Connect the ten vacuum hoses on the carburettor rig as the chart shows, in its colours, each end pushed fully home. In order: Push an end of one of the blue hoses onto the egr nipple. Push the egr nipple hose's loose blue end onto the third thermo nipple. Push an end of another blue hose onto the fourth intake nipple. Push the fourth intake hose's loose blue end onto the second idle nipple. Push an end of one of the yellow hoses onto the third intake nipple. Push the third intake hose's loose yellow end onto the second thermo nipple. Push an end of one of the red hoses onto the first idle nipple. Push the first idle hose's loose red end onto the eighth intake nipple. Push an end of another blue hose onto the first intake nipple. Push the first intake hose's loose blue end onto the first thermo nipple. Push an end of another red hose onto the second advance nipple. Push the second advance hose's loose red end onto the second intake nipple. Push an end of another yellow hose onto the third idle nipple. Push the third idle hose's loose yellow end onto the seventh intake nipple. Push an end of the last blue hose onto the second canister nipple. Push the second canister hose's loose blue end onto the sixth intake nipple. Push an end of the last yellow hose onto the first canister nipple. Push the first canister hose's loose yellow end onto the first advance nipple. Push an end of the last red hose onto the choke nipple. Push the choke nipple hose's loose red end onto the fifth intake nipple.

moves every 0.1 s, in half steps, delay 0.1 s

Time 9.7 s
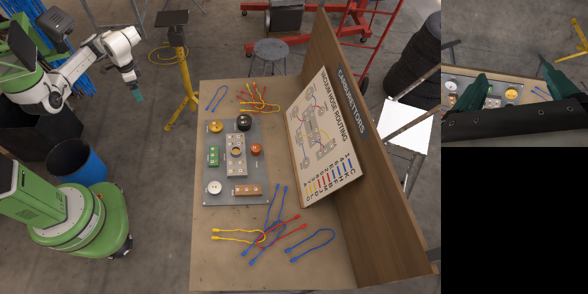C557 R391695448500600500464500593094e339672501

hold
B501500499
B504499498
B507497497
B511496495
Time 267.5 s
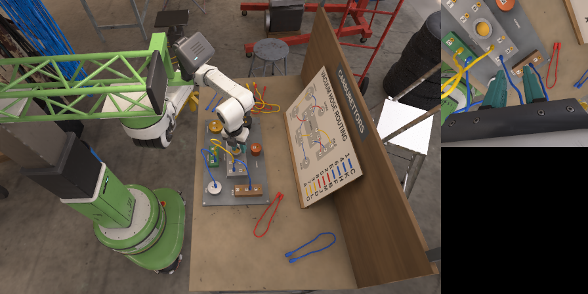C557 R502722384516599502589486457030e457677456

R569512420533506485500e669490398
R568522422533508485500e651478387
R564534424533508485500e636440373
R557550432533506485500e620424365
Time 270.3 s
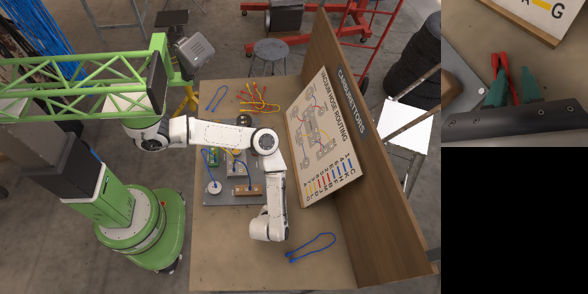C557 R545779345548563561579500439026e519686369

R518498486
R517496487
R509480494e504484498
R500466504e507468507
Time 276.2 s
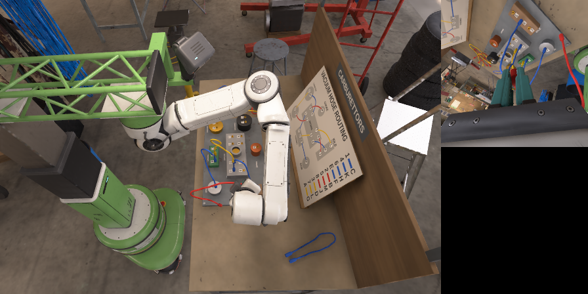C557 R501703335501579562433546442011e517633376

R467508482498522529500e510524485
R472514485497522531500e508528486
R478518486497522531500e506520487
R480524490497520531500e504512486
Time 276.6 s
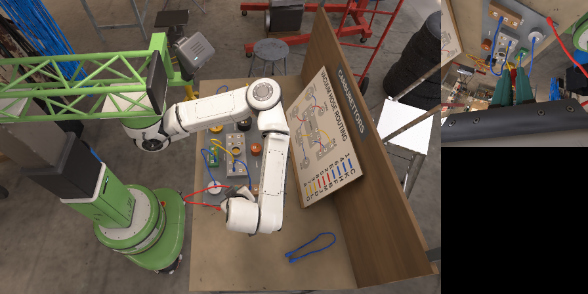C557 R494705331494579561416529454011e518636371

R485536493497518527500e506520490
R490544496495518523500
R495554497495516520500
R498562499497512517500
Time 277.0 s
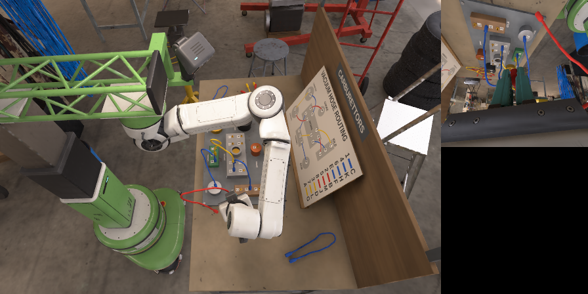C557 R490712329486578561406510466011e520641369

R501566506498508511500e508550498
R503566511497506508500e505540503
R504564519e502536508
R507562526e502534515
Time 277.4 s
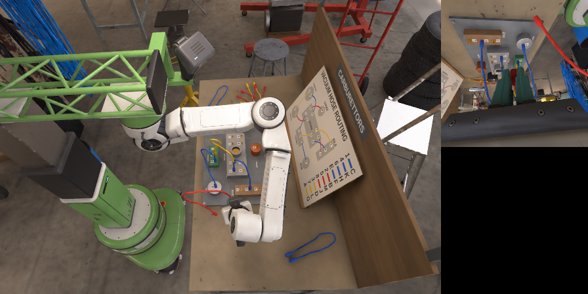C557 R490726330483578560404500473011e522652369

R510556532500500500500
R512552541
R516548550
R518540554
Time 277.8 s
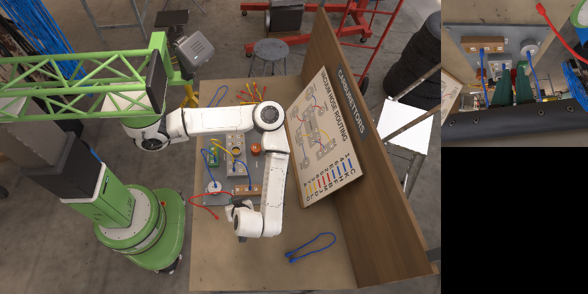C557 R493739337483578561404500473011e522659374

R519538557e495506546
R519536557
R518536554
R516538550e489530548
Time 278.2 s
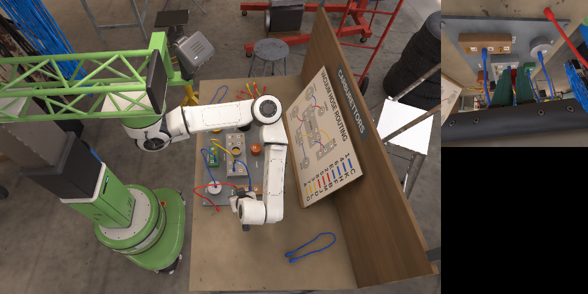C557 R497747349483578561404500473011e521661384

R513540543e491526541
R512540538e492522528
R511536528
R508532521
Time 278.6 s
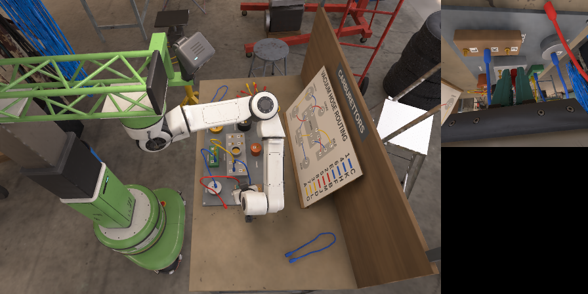C557 R500756358483578560404500473011e519666392

R503528514
R501524506
R501518503
R500514500
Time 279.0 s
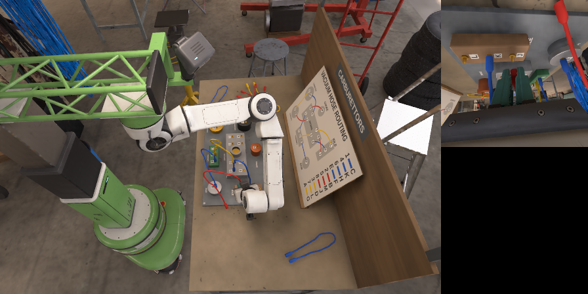C557 R501762362483578561404500473011e518670394

hold
hold
hold
R500504500
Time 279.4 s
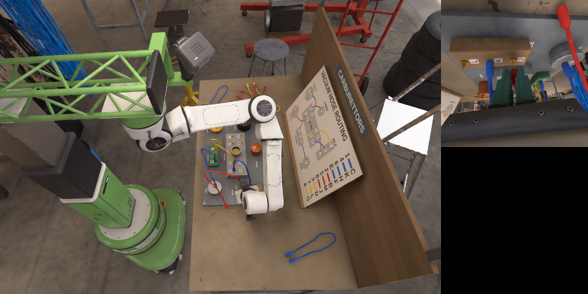C557 R501764362483578561404500473011e518671393

R500508500
R500510500
R500512500
R500514500
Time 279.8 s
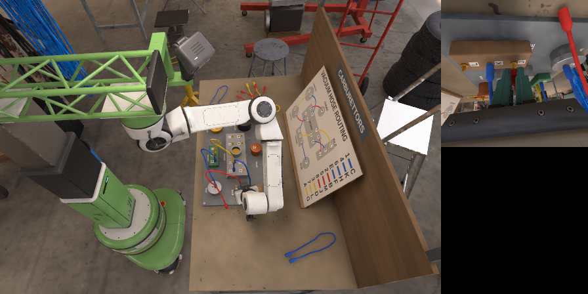C557 R501766362483578561404500473011e518672393

R498516499
R500518500
R500520500
R500526500
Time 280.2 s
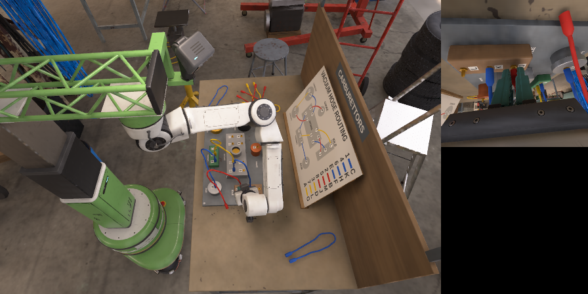C557 R501767362483577562404500473011e518674392

R500530500
hold
R500520500
R500510500
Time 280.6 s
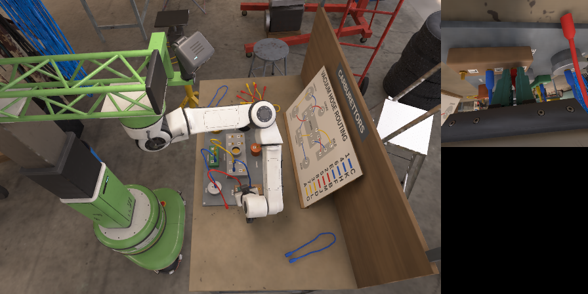C557 R501769362482576563404500473011e518676391

R500500500
R500498500
hold
hold
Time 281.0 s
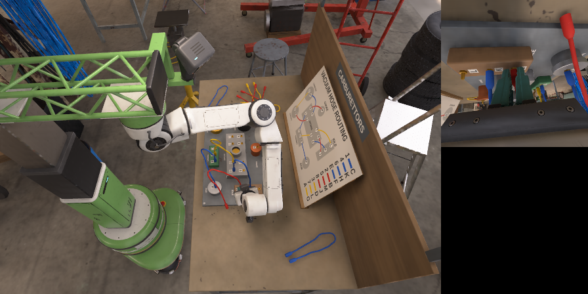C557 R501769362483577561404500473011e518675392

R500498500498500499500
hold
R500498500500500500514
hold
hold
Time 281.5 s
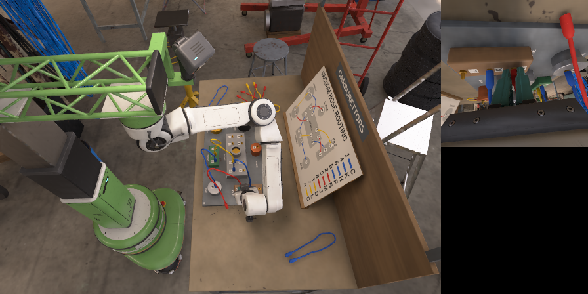C557 R501769362483578560404500473011e518675393

hold
hold
hold
R501498498
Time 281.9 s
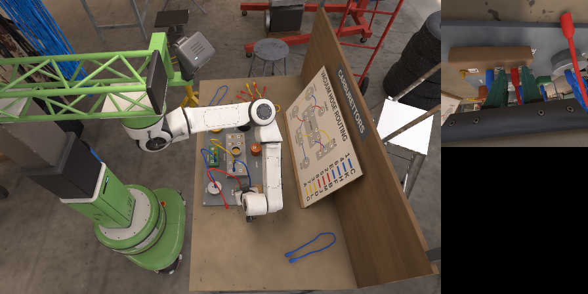C557 R501768362483578561404500473025e518675393

R502480489e505486489
R501460479500500500504e508470484
R483450463498502499500e509470478
R462452451493506496500e509478475
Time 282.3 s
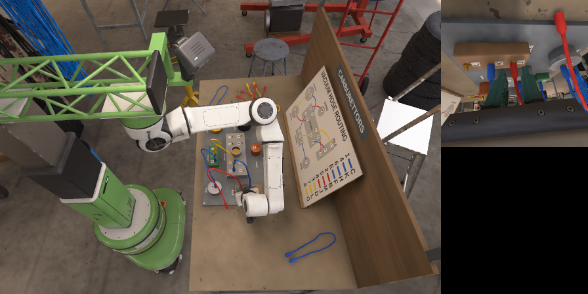C557 R501763359483578560404500473025e519672391

R454468453486512489500
R458486462477518483500
R461496468475520480500
R462498470475522480500
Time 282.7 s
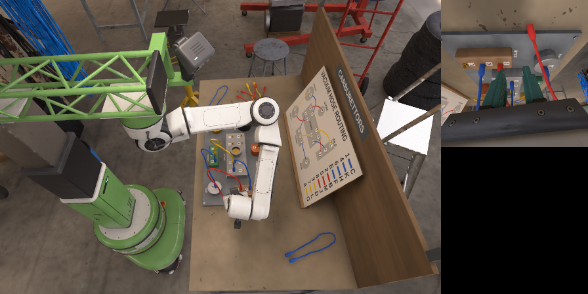C557 R492757349496586551402506483029e520668387

R464500471476522478500
R464502471476522478500
R459506467479522477500
R456514468480520478500
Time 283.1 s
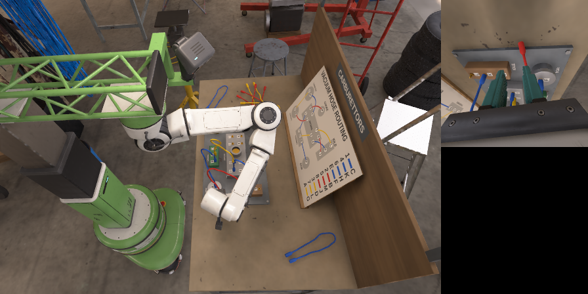C557 R484758343518592535402520497029e521668382

R469530481488514485500
R491544499
R502534504498502499500
hold
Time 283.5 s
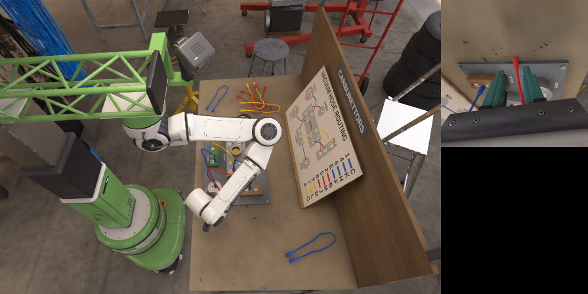C557 R480765340529592526404529503029e521676372

hold
R499500502
hold
R502510504498496503500
R511528509490488508500
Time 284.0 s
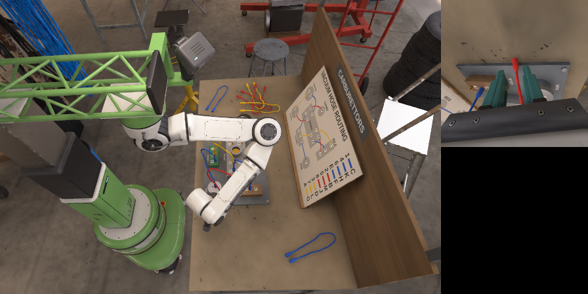C557 R480765340529592525404529503029e521676373

R515544517486482510500
R517552518488482511500
R515548514492486509500
R510540511
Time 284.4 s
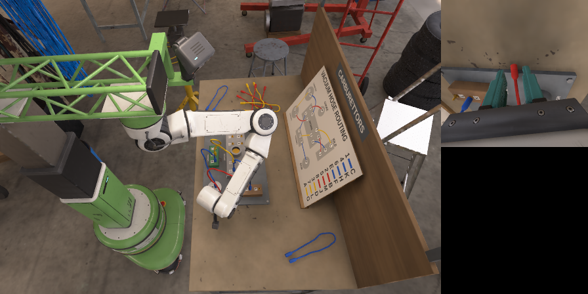C557 R483775344519596521403521490029e519678385

R505528508
hold
hold
R500502500498500499471
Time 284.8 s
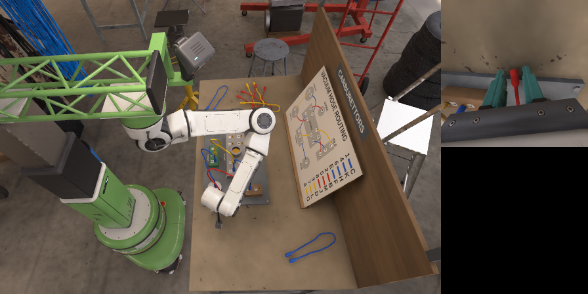C557 R484779345517596520403520488029e518680389

hold
hold
hold
hold
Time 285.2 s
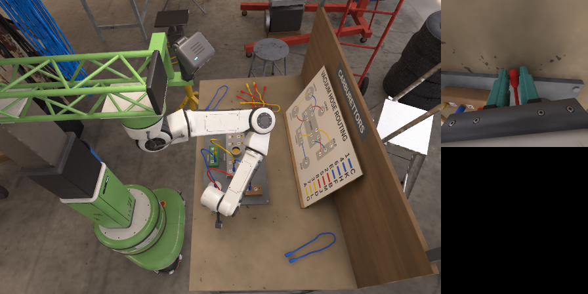C557 R484780345518597519403520488013e518681389

hold
hold
hold
R502490501
R502466501
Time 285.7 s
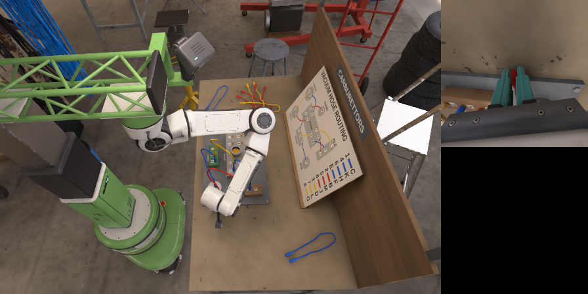C557 R484779345518597519403520488012e518681389

R505440496499496502500
R514424490497486505500
R521424485495478508500e495448539
R528432482493470512500
